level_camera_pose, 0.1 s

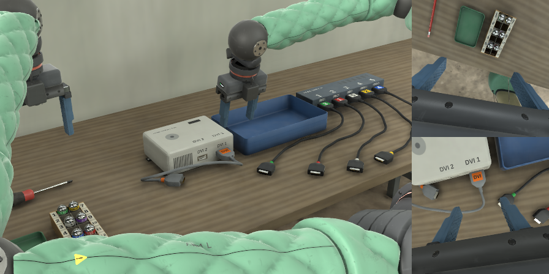R 62 525 1133, -11 98 18, 86 0 51, 66. L -312 406 815, 0 100 0, 80 0 60, 110. Camera 682, -1 45 89, 100 3 0
R515631533489598518586500551066 L422602454500600500580500560110

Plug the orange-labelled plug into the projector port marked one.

R516628532490598518586500551066
